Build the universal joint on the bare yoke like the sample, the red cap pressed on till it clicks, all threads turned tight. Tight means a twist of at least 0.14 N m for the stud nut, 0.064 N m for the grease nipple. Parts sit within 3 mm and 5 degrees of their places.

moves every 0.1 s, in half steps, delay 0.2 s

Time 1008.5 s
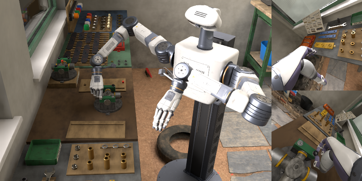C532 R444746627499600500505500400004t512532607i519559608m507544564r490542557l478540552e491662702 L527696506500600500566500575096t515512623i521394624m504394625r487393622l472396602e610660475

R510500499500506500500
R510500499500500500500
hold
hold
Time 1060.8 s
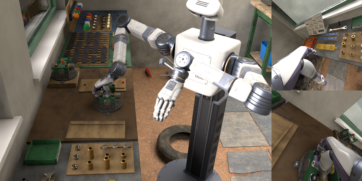C532 R446746629500600500402500520007t518531607i519561609m506544564r490541558l479540552e481656695 L527683506500600500566500575096t515512623i521394624m504394625r487393622l472396602e610647475

R502502500502554500500r500501499l500501499
R502502500500556500500
R504502502500556500500
R504502502500556498500
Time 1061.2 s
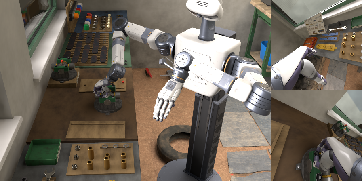C532 R446746628500600500412500548006t513532607i518561609m506545563r490542557l478541551e475661690 L527684506500600500566500575096t515512623i521394624m504394625r487393622l472396602e610647475

R506502502500558498500
R502502498500544500500
R498502496502522500500
R494502496
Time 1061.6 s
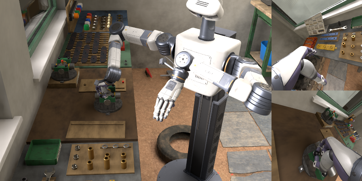C532 R447746629500600500438500578006t514532607i518560609m506545563r490542556l478542551e470665684 L527683507500600500566500575096t515512623i521394624m504394625r487393622l472396602e610647475

hold
hold
Rt504513493i503487493
Rt500499500i500499500
Rt500497500i499502500
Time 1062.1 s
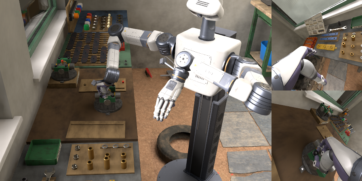C532 R447746629500600501446500584005t514533607i518560609m506545563r490542556l478542551e469666682 L527683507500600500566500575096t515512623i521394624m504394625r487393622l472396602e610647475

Rt500495501i499504500
Rt501493501i499508500m500499503r500499502l500499501
Rt502495500i499507500m500499506r500497503l501497503
Rt503497499i499506499m500500506r500499506l500499504
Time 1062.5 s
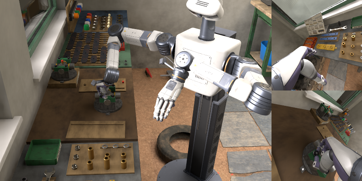C532 R447746628500600500446500584009t514530607i518562608m506545563r490542556l478542551e469667682 L527683506500600500566500575096t515512623i521394624m504394625r487393622l472396602e610647475

Rm500500506r500500504l500499503
Rt502502499i500500499m500500505r500500503l500501504
Ri500498500r500500502
Rt500502500i500497501r500500502
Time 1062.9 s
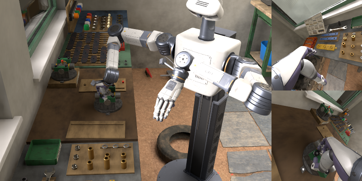C532 R447747628500600500446500584017t517525607i517569607m506544570r490540562l478540555e469667681 L527683506500600500566500575096t515512623i521394624m504394625r487393622l472396602e610647475

Rr500500502l500500501
Ri500499500m500500501r500500502
R500500500500490500500r500500502
R500500498500464500500l501499501
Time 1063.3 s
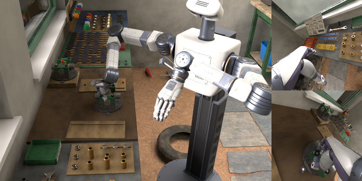C532 R447747628500600500446500584014t517527606i517567608m506544574r490540564l478540558e469667682 L527683506500600500566500575096t515512623i521394624m504394625r487393622l472396602e610647475

R500500498500442500500
R500500498498432500500
R500500500498432500500i500497499
R500500500500432500500l500500501
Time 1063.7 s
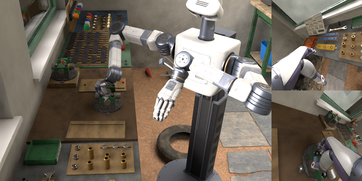C532 R446747628500600501424500565014t517527606i517569608m506544574r490540566l479539559e471664685 L527683506500600500566500575096t515512623i521394624m504394625r487393622l472396602e610647475

R500500498500442502500i501496499e533472535
R500498500500468502500
Ri500501500
hold
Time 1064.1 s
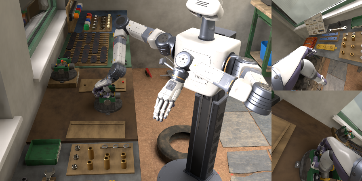C532 R446747628500600500403500525013t517527606i518566608m506544574r490540566l479539560e478658693 L527683506500600500566500575096t515512623i521394624m504394625r487393622l472396602e610647475

hold
hold
Rt500503500i500497500
Rt500505500i500495500
hold
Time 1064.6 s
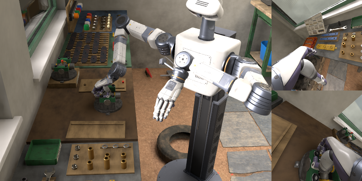C532 R446746628500600500403499524013t517527606i517567608m506544574r490540566l479539560e479657694 L527684506500600500566500575096t515512623i521394624m504394625r487393622l472396602e610647475

Ri501495500
Rt500499500i500495500
Rt500499499i500498499
Rt501509495i502490494m500500498r500500498l500500498
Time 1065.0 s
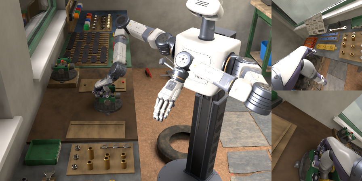C532 R446746628499600500403499524007t517531607i518562608m506544574r490540566l479539560e479657694 L527683506500600500566500575096t515512623i521394624m504394625r487393622l472396602e610647475

Rt503518490i504482488m500500497r500500497
Rt503522487i505479485m500500497r500500497l501500497
Rt503522487m500500497r500500497
Rt503524486i505477484m500500497r500500497l501501498
Rm500500497r500500497l500500498
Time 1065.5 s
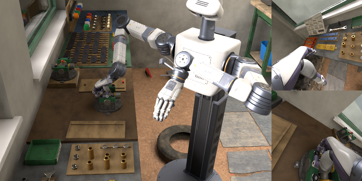C532 R446746628500600500403500525007t517531606i518562608m506544571r490540563l479540557e480657694 L527683506500600500566500575096t515512623i521394624m504394625r487393622l472396602e610647475

Rm500500497r500500497l500500498
hold
R500502498500510500500i505476483m500500497r500501497l500501498
R500502498500522500500
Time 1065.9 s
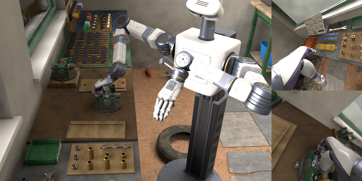C532 R446746628500600500403500525006t517532607i518562609m506544567r490540560l479540554e480657694 L527683506500600500566500575096t515512623i521394624m504394625r487393622l472396602e610647475

R502502498500530500500m500500497l500501498
R502502500500532500500
R502502500500532500500m500501498r499501499l500501498
R502502500500532500500
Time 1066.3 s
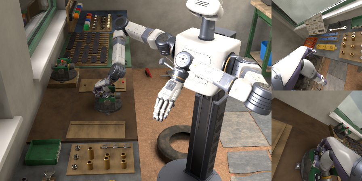C532 R446746628499600500409499541006t515532607i519562609m506544564r490541557l478541552e477659691 L527684506500600500566500575096t515512623i521394624m504394625r487393622l472396602e610647475

R502502500500532498500
R504502500500534498500t508523485r500502499
R504502500500524500500
hold
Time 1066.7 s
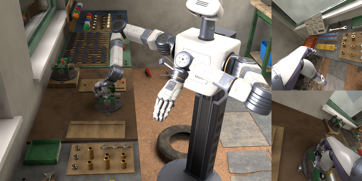C532 R446746628500600500420500560006t512532607i519561609m506545563r490542556l478542551e473662688 L527684506500600500566500575096t515512623i521394624m504394625r487393622l472396602e610647475

hold
Rt510520488i503479486
Rt505509496i501490496
Rt500499500i500501500
Rt500497500i500503500
Rt499495502i499504500
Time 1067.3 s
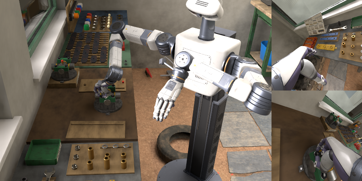C532 R446746628499600500424500565006t511533607i519562609m506545563r490543556l478542550e472664686 L527684506500600500566500575096t515512623i521394624m504394625r487393622l472396602e610647475

Rt499497500
Ri500502500
Ri500502500
hold
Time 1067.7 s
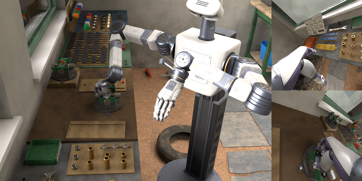C532 R447746628500600500425500566011t511529607i519565608m506545563r490543556l478542550e472664686 L527683506500600500566500575096t515512623i521394624m504394625r487393622l472396602e610647475

hold
R500490502
R500478502i500501501
R500458500t502499500i499500500m500499504r500499502l500499501
R500440498t505499500m500498507r500498506l501498505
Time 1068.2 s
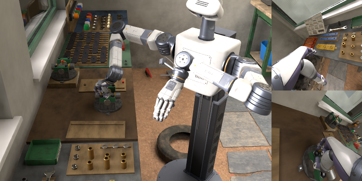C532 R447745628500600500425500566012t510529607i519567608m506545563r490543556l478542550e472663686 L527684506500600500566500575096t515512623i521394624m504394625r487393622l472396602e610647475

R500424500t505500500i499499499m500498507r500499504l500498504
R500414500t504500500m500500506r500497504l500500504
R500410500m500501505r500498504l501499504
R500410500l501499504
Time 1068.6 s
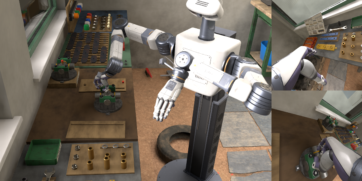C532 R447731628500600500425500566012t515528607i518566608m506543570r490542560l478540555e475660689 L527683506500600500566500575096t515512623i521394624m504394625r487393622l472396602e610647475

R500408500t501500500r500500502
R500412500r500500502e504506504
R500430500l500500501
R498448500r500501501
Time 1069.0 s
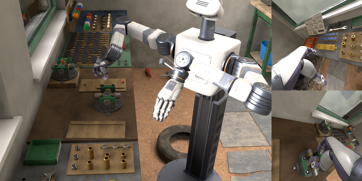C532 R447712628500600500425500566012t517528607i518566608m506544574r490540564l479539559e478658693 L527683506500600500566500575096t515512623i521394624m504394625r487393622l472396602e610647475

R498474500
hold
hold
hold
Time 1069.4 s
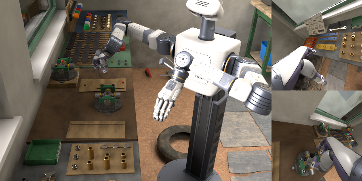C532 R447702628500600500425500566012t517528607i518566608m506544574r490540566l478539560e479659693 L527683506500600500566500575096t515512623i521394624m504394625r487393622l472396602e610647475

B497504500
B489512500
B478522500
B473528500
B475526501
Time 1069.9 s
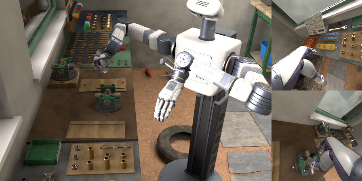C532 R448703628500600500425500566012t517528607i518566608m506544574r490540566l478539560e481659693 L529684506501600500566499575096t515512623i521394624m504394625r487393622l472396602e612647475

B484516501
hold
R482510499
hold
